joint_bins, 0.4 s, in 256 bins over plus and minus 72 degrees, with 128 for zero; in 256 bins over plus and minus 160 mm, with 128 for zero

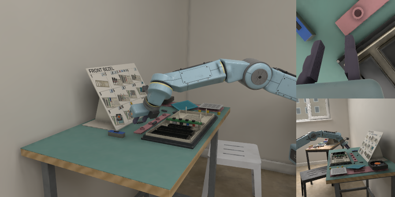R joints -7 63 -8 42 -50 70 -126, 826 -46 68, 34 -52 -78, -84 -55 0, 34. Torso joints 418. Base. Camera 806 896 352, 0 -98 -21, -100 0 0

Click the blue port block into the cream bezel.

133 131 137 128 125 84 118 119 128 128 128 128
